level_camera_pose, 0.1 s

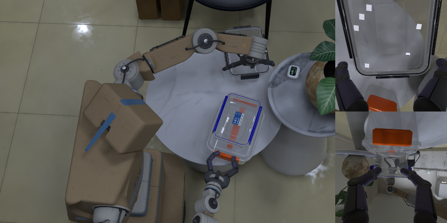R 109 1760 614, 33 34 88, -94 0 35, 44, tips 0 -30 146, 0 30 147. L 230 1828 1035, -1 98 21, 100 0 7, 126, tips 0 102 126, 0 -102 129. Camera 1945, -6 91 42, 100 6 0
R527940403533534588406500535044t500500500i500500500 L558957509499598521600500507126t500500500i500500500

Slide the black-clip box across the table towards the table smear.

R527940403533534588406500535043t500500501 L558960509499598521600500507126i500500499
